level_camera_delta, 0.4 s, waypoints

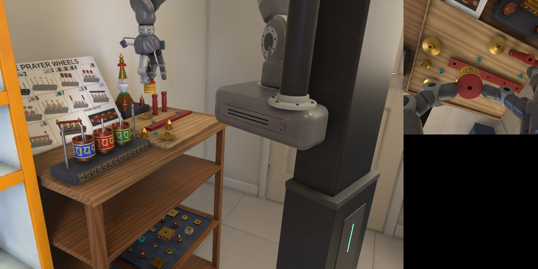R -198 210 1180, 1 100 5, 15 -5 99, 35, tips 0 -32 158, 30 99 174, 0 26 161, -30 100 174. Base. Camera 396, 1 34 94, 100 -2 0

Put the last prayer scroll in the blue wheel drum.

R465483386499485500486t500506497i500495501m500490496r500495502 B500500500
